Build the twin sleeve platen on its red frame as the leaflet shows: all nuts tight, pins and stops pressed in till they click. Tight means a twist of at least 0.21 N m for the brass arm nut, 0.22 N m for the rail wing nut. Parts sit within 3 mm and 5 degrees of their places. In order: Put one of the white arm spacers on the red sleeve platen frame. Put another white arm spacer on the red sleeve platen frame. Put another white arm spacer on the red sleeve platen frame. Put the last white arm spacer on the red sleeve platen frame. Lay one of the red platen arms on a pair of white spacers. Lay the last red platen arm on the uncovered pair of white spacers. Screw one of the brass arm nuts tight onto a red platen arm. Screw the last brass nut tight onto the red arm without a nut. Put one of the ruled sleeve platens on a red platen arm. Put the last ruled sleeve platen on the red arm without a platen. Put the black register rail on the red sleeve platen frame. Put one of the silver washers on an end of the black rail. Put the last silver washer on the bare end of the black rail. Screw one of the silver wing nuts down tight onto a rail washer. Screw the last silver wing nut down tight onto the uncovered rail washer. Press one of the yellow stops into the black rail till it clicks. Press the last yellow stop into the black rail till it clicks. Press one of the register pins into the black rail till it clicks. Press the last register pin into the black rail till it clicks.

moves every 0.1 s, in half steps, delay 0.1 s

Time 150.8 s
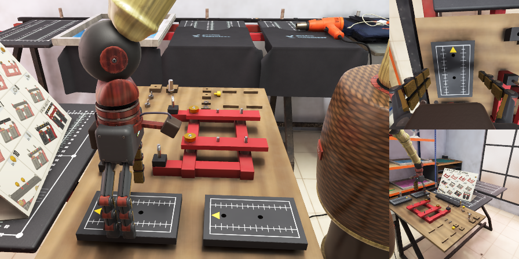C529 R471598357500600500505500600126e541454383

R503512501
R503518501
R501520502500500500475
R504518502
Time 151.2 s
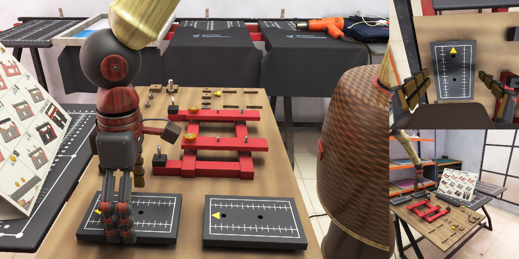C529 R471601356500600500505500600126e539457383

R504514502
hold
R504500502
hold
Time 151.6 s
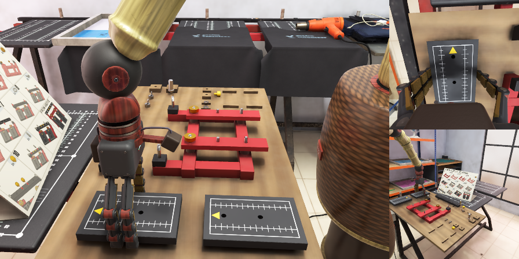C529 R471604357500600500505500600110e539458382

hold
hold
hold
hold
R503478501
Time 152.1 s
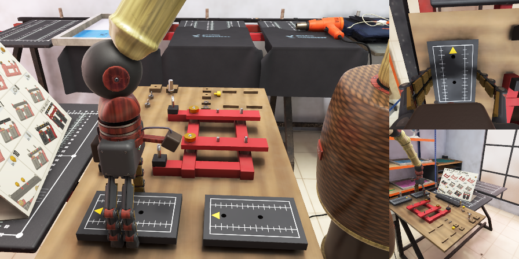C529 R471604357500600500505500600110e539458382

R504458502
R503424505
R511406514
R523410540
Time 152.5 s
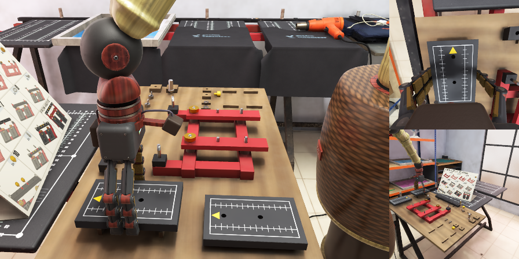C529 R472591358499600499505501600110e544449385

R543432568
R556460588
R560478595
R562492598
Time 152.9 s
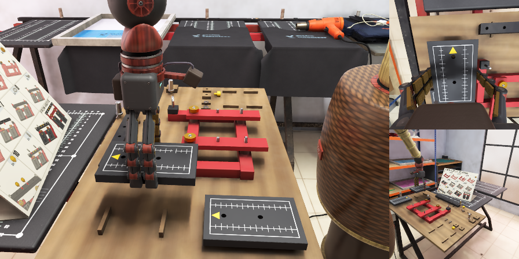C529 R482582374499600499505501600110e554438395

R561494596
R564496597
R564496597
R563496600
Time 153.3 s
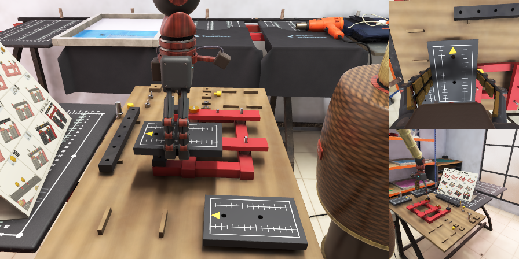C529 R495582394500600499505501600110e561432405

R562496598
R562496598
R562496598
R562496598
